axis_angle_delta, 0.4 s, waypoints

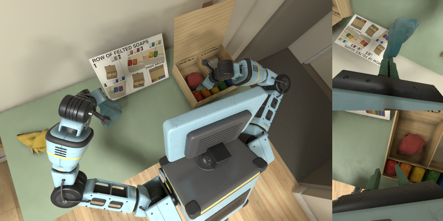R 456 -233 1029, 19 17 -97, 43 -90 -7, 40. L 552 275 1196, 45 -24 -86, -4 96 -29, 2. Base. Camera 225 214 1868, 22 -23 -95, -48 -87 10

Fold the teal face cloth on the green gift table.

right position: 0.0 0.0 0.0
left position: -2.4 -6.2 2.1; rotation: -0.54 -0.84 -0.06 6.4; gripper: 0.4
base: 0.0 0.0 0.0
